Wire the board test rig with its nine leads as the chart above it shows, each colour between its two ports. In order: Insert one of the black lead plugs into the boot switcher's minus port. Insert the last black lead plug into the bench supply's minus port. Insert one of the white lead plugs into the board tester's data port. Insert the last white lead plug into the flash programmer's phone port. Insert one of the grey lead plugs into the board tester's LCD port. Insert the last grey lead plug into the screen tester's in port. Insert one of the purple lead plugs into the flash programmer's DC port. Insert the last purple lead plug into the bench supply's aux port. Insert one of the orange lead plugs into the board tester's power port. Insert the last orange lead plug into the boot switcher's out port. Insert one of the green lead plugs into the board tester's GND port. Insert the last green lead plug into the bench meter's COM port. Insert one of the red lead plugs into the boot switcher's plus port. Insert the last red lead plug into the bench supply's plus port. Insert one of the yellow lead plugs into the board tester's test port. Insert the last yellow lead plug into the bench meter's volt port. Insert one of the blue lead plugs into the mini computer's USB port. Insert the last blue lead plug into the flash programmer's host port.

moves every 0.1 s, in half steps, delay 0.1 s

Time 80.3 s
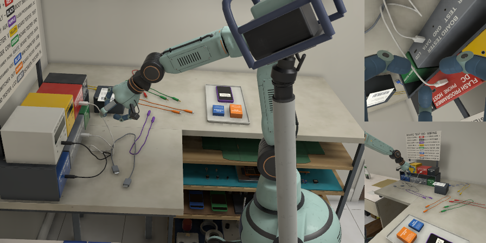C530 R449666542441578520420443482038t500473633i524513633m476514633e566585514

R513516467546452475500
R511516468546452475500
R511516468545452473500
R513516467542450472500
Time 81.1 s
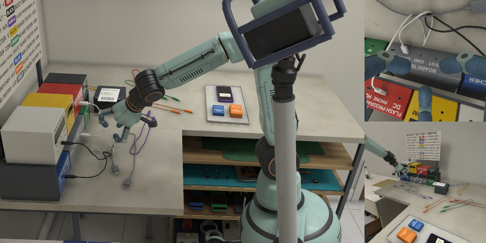C530 R455673527453581534454511412038t500473633i524513633m476514633e563585513

R512516465538448468500
R513518464537448466500
R515518463534450465500
R514520462532450466500
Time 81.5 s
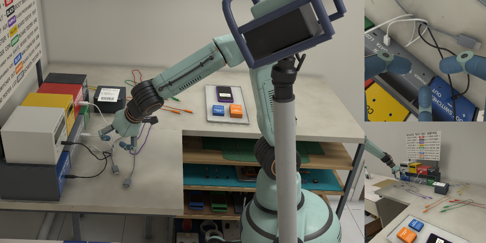C530 R458677519459582540498543410038t500473633i524513633m476514633e559586512

R513522460532450466500
R513528462529452468500
R512534470525458470500
R508534485518472478500
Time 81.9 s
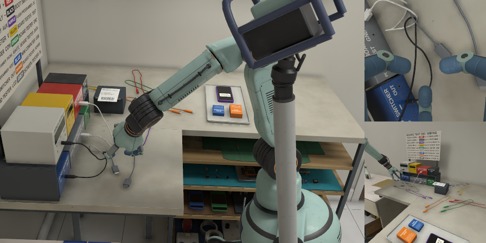C530 R461683512464582545541557428038t500473633i524513633m476514633e554588509

R502534495511482486500
R500520500504492494500
R500506500499498498500
hold
